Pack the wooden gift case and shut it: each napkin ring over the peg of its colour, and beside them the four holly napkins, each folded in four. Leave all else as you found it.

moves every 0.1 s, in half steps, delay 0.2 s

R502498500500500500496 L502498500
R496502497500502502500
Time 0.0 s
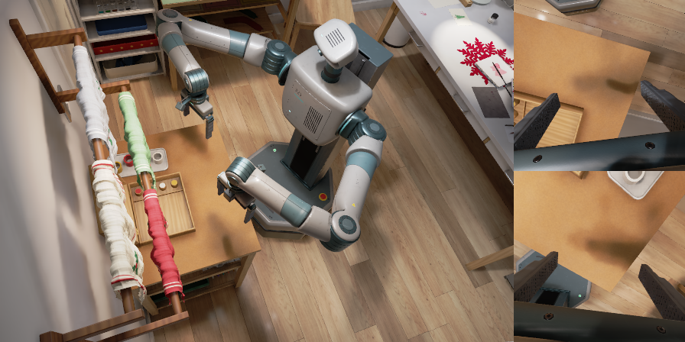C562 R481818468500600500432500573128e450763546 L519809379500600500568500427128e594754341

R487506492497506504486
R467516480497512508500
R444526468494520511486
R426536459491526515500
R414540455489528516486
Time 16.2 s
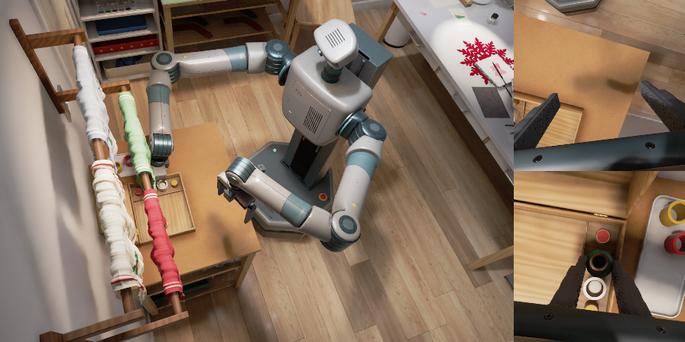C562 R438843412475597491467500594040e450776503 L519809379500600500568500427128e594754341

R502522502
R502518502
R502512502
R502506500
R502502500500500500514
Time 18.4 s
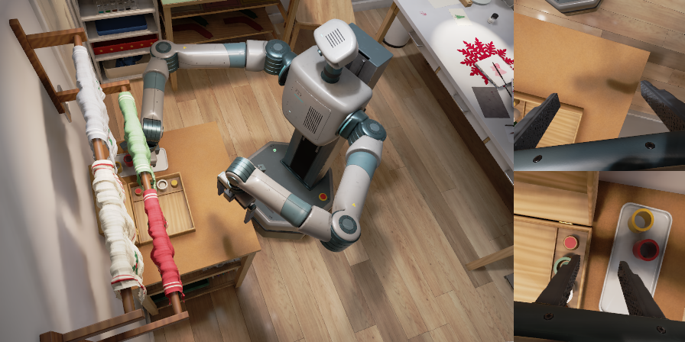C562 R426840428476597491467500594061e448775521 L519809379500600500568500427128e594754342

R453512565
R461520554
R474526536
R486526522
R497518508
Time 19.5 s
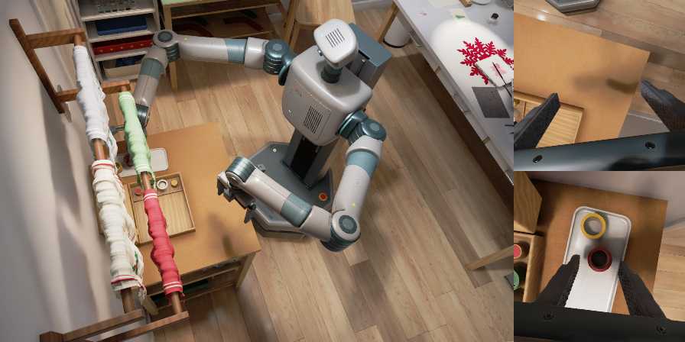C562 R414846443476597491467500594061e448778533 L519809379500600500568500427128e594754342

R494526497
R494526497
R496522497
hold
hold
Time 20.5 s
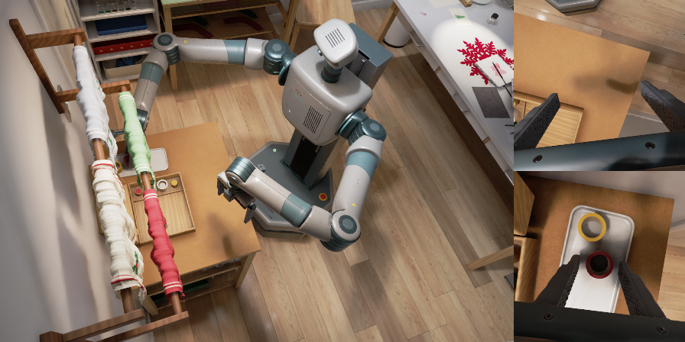C562 R413852443476597491467500594055e448781532 L519809379500600500568500427128e594754342

hold
R502496500500500500494
hold
R502498498500500502494
hold
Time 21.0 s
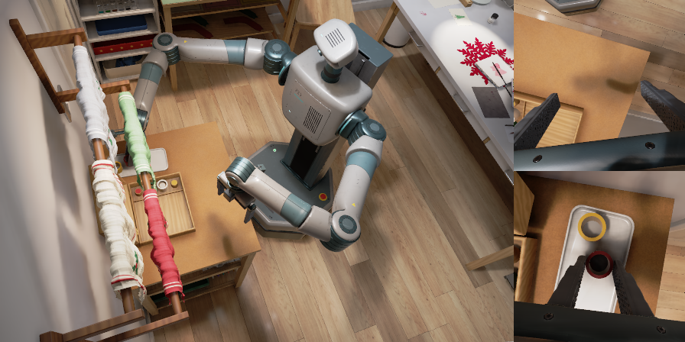C562 R413852443476597491467500594043e448780532 L519809379500600500568500427128e594754342

R502498500500500500494
hold
R502498500500500500494
hold
hold
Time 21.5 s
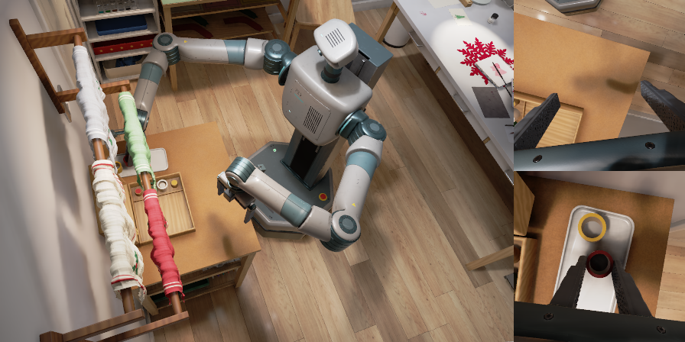C562 R412852443475597491467500594040e448781532 L519809379500600500568500427128e594754342

R504488501
R504476501
R504452501
R506434499
R510426491e498464486 Le496502501
R513432482
R520450463
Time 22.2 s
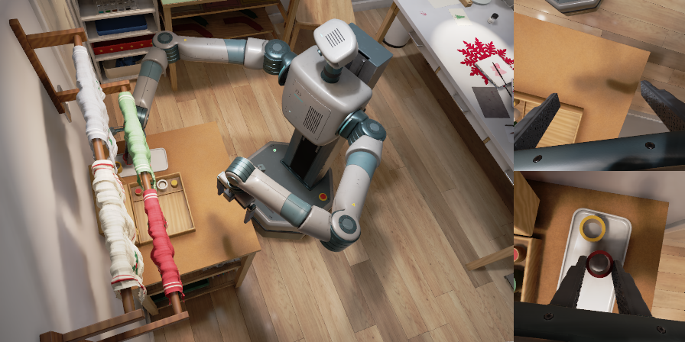C562 R413843443475596491467500594040e448776532 L519809379500600500568500427128e594754342

R525468445
R530484430
R532490420
R534494416
R534496416
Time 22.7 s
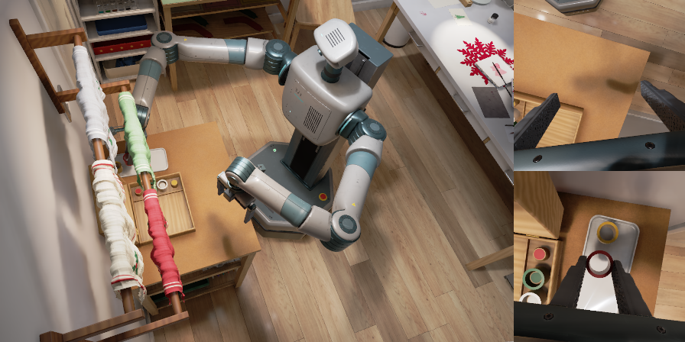C562 R417836433476597491467500594040e448773521 L519809379500600500568500427128e594754342

R536500417
R533504420
R530512428
R524522439
R517526458
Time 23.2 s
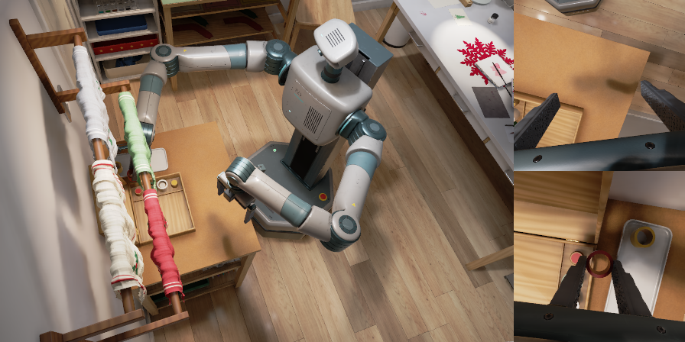C562 R424837416476597492467500594040e450773505 L519809379500600500568500427128e594753342

R512526478
R508518491
hold
hold
hold
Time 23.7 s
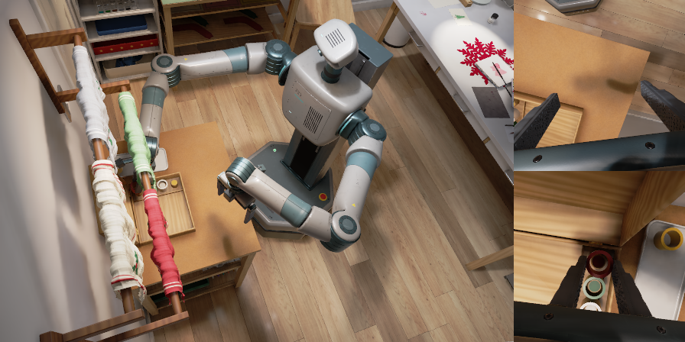C562 R426842409475597491467500594040e451776500 L519809379500600500568500427128e594753341

hold
R502500500
R502504500
R502512500
R502518502
R502522502
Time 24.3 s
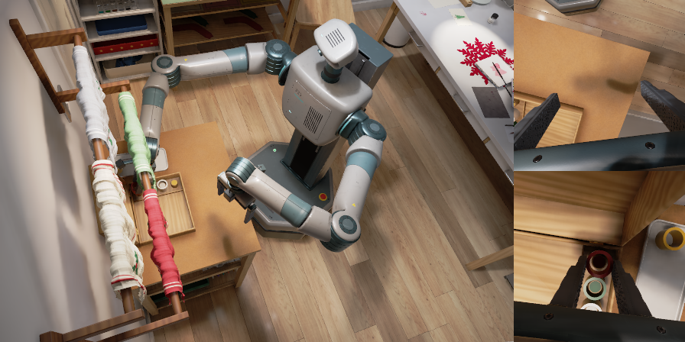C562 R427843408475597491467500594040e451776499 L519809379500600500568500427128e594754341

R502522502
R502518502
R502512500
R502506500
R502502500500500500514
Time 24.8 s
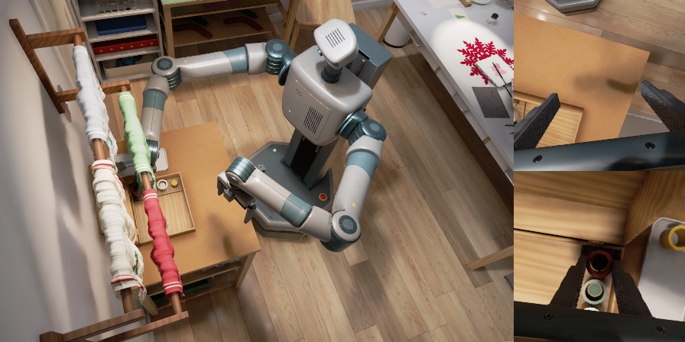C562 R426847409475597491467500594040e451779500 L519809379500600500568500427128e594754341

hold
hold
hold
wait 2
R502486500
R502476502500500500503
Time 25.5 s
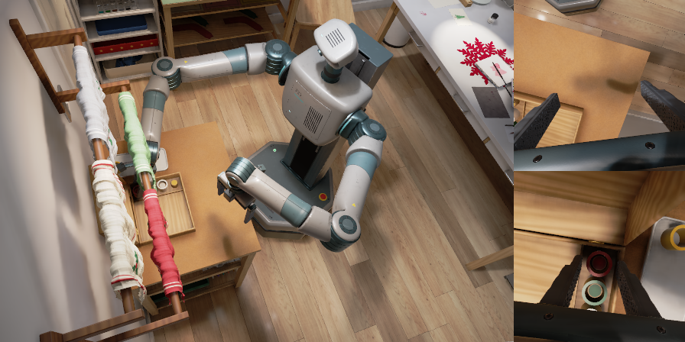C562 R426848409475597491467500594054e451779499 L519809379500600500568500427128e594754341

R496462510
R490456521
R482460537
R475472555
R468484568
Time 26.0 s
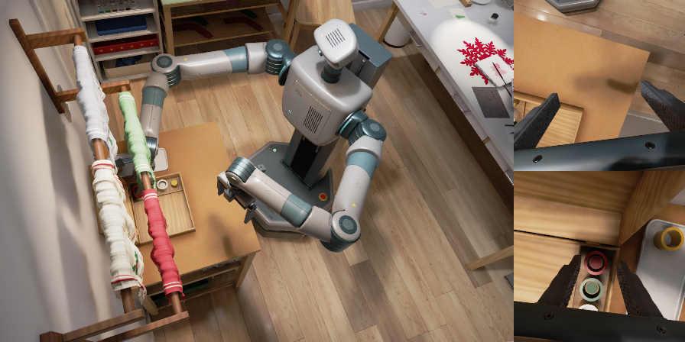C562 R424841412475597491467500594057e451776502 L519809379500600500568500427128e594754341

R463492577500500500503
R461496579
R459498578
R456504570
R452510559
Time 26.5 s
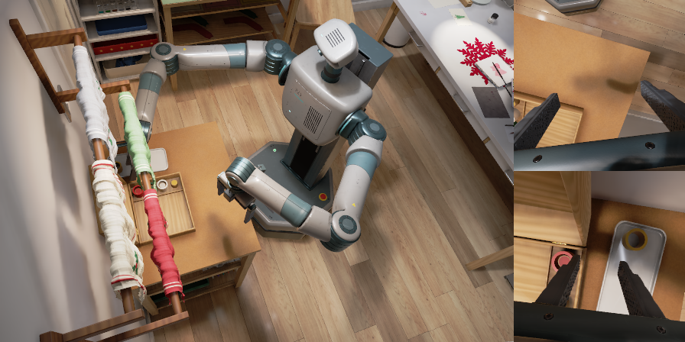C562 R417840426475597491467500594060e448775517 L519809379500600500568500427128e594754341

R445520539
R441526523
R450524508
R465518502
R482510501
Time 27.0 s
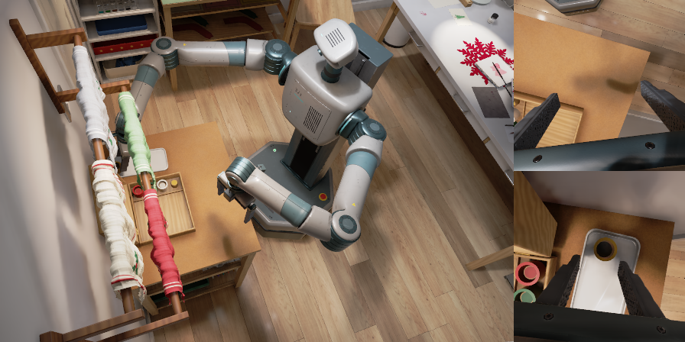C562 R406844435476597491467500594060e448777522 L519809379500600500568500427128e594754341

hold
hold
hold
R500502500
R498508498
R496520497
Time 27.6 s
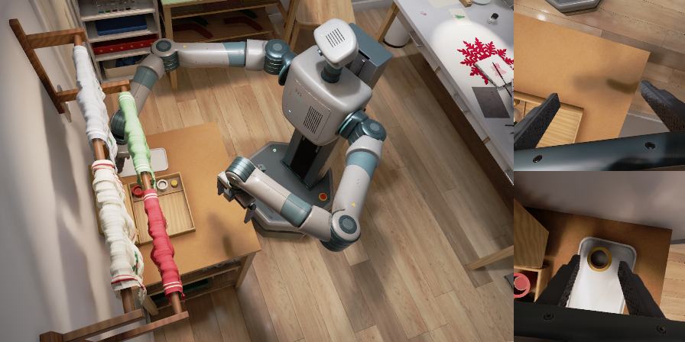C562 R403846435476597491467500594060e448778521 L519809379500600500568500427128e594754341

R496526497
R496526497
R496520499
R498512500
hold
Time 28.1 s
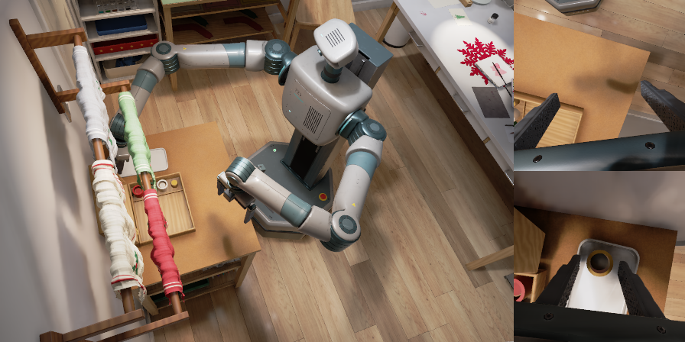C562 R401851434476597491467500594060e448780520 L519809379500600500568500427128e594754341

hold
hold
R502496500500500500494
hold
R502496500500500500494
hold
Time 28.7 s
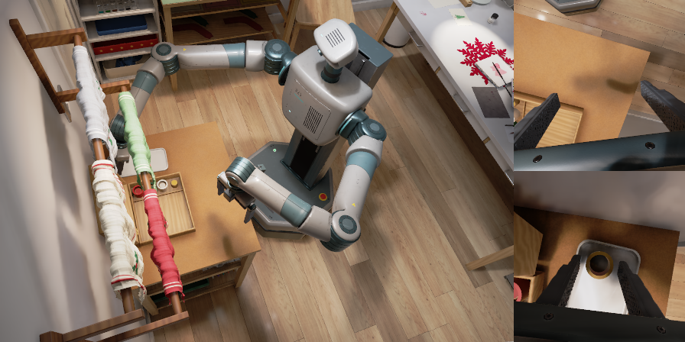C562 R401852434476597491467500594054e448781520 L519809379500600500568500427128e594754341

R504496501500500500494
hold
R504498501500500500494
R502498500
R502498500500500500494
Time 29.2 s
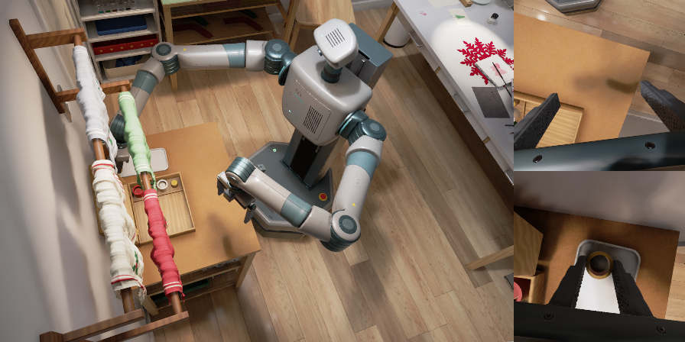C562 R401852434476597491467500594041e448781520 L519809379500600500568500427128e594754341

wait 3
R502488500
R504474501
R504450501
R508434501
R516428499
R529432497
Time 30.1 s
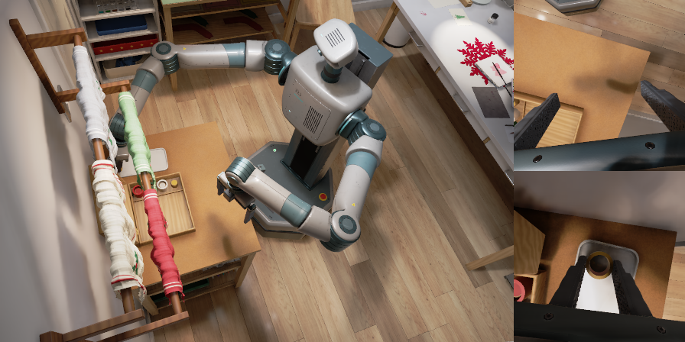C562 R402846434476597491467500594041e448778520 L519809379500600500568500427128e594754341

R548450492
R565468488
R580484485
R588492482e500494490
R590496481e500494488
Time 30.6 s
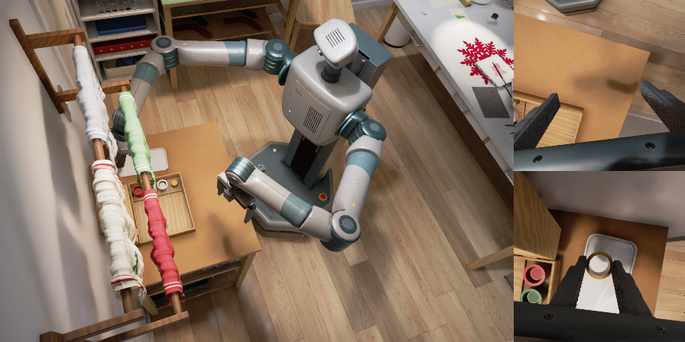C562 R410836433475597491467500594041e448774521 L519809379500600500568500427128e594754341

R592498481
R592498481
R592498483
R592498483
R592498483
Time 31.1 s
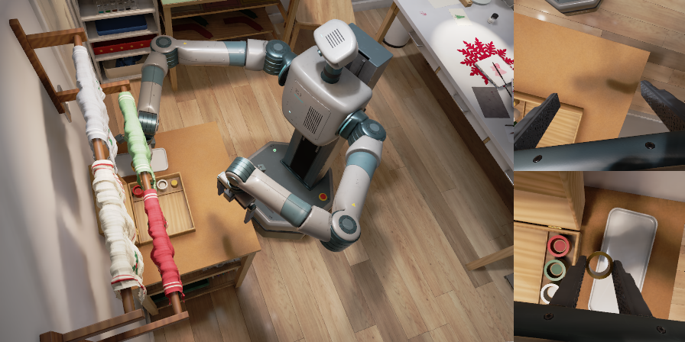C562 R428836428475597491467500594041e448773519 L519809379500600500568500427128e594754342

R592498481
R592498481
R590500483
R586504480
R576514480
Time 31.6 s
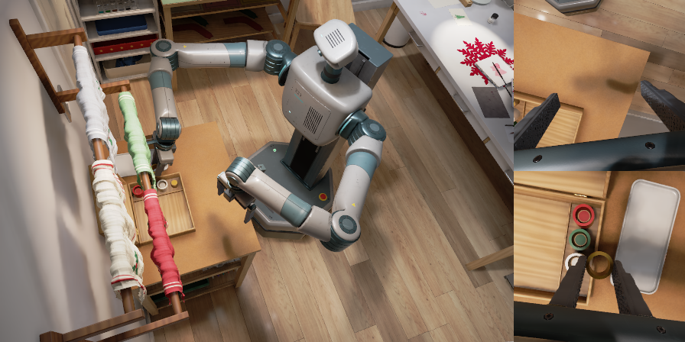C562 R449836424475597491467500594041e449773513 L519809379500600500568500427128e594754342

R562522480
R541528485
R522526489500500500500
R511520494
hold
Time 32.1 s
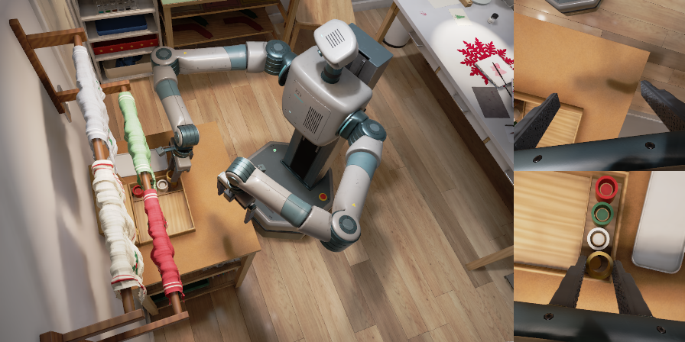C562 R460841420476597492467500594041e450776507 L519809379500600500568500427128e594754342

hold
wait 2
R500500502
R500504502
R500512502
R502518500
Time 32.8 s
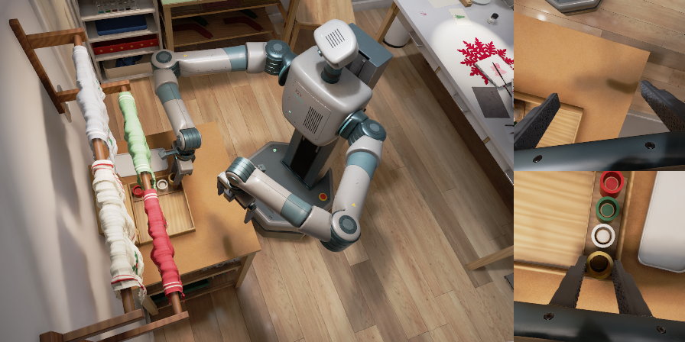C562 R461842420476597492467500594041e450777506 L519809379500600500568500427128e594754342

R502522500
R502522500
R502518500
R502512500
hold
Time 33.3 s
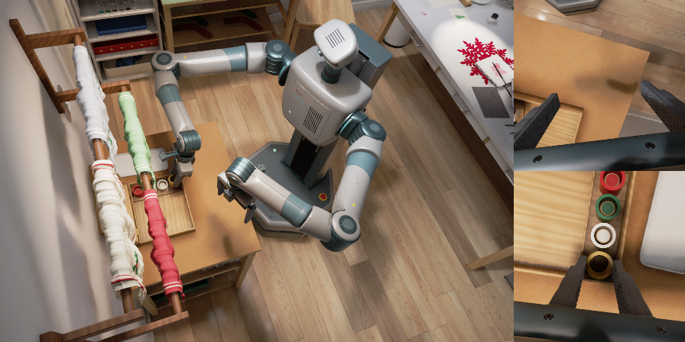C562 R461847420476597492467500594041e450779506 L519809379500600500568500427128e594754342

R502500500500500500513
hold
hold
hold
hold
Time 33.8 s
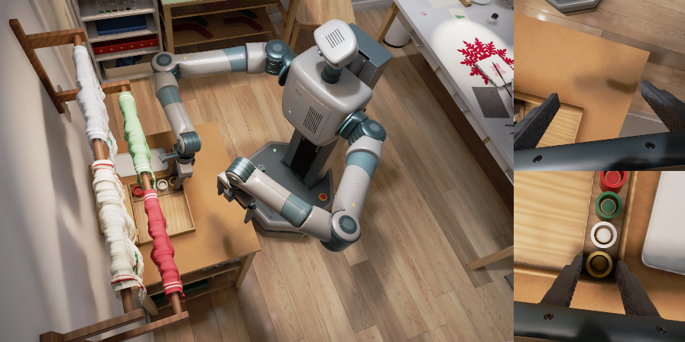C562 R461848420476597492467500594054e450780506 L519809379500600500568500427128e594754342

hold
R502488502
R502474502
R504452503
R506432501
R510416504
R512408504
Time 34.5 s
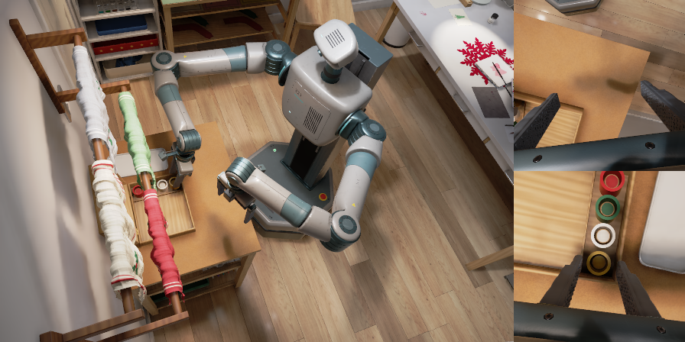C562 R461842420476597492467500594054e450776506 L519809379500600500568500427128e594754342

R515408507
R517414507e503448494
R515430507
R513450504
R508472503
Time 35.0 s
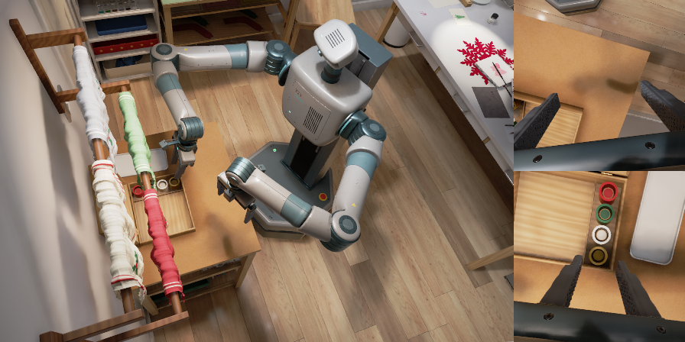C562 R464823421476597491467500594054e450766506 L519809379500600500568500427128e594754342

R506486501
hold
hold
hold
hold
B499505497
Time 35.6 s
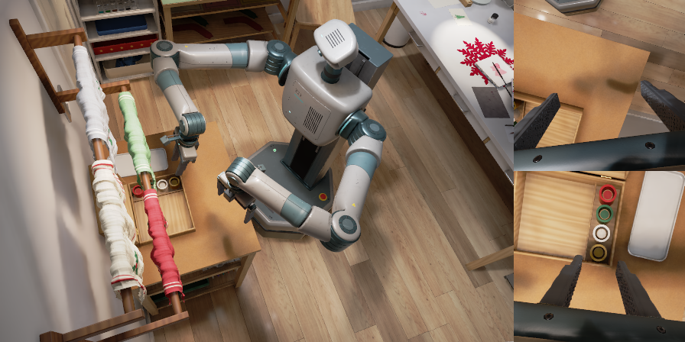C562 R464820421476597492467500594054e450764505 L519809379500600500568500427128e594754342

B497514491
B494525484
B492535478
R506496499500500502500 B490544473
B489551468
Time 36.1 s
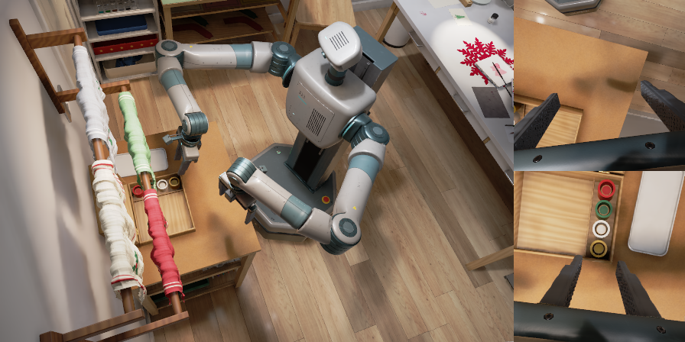C562 R469821422476597493471500596054e459764507 L522809377501600500565500424128e596754337

B488556464
B488561461
B487564459
B487566458
B487566458
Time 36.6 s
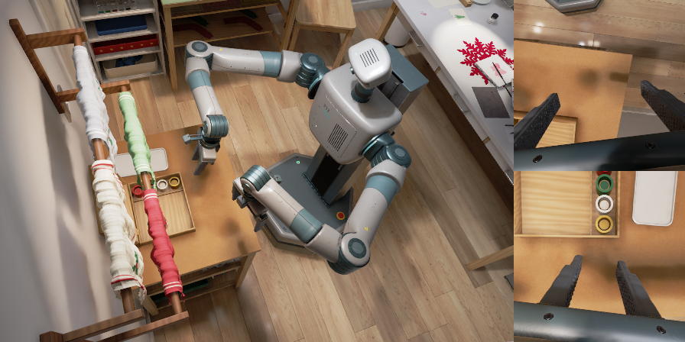C562 R486821423474597496485500599054e487764508 L532809371500600500554500416128e600754321

B487565459
B487561461
B488556464
B490549468
R500498502 B491542473
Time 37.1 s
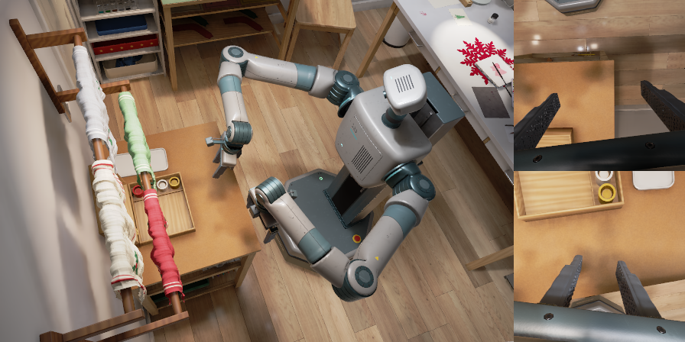C562 R506820420474597500501500600054e518764505 L543809361500600500539500408128e601754303

B493533479
B495523485
B497513491
hold
hold
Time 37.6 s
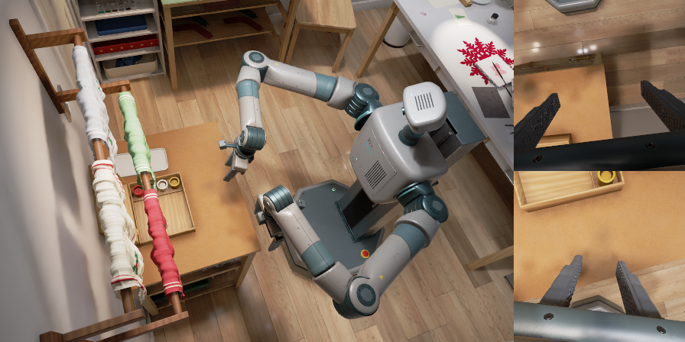C562 R513820418474597502507500600054e533764502 L546809358500600500534500406128e601754294

hold
hold
hold
hold
R502492500 L502492500
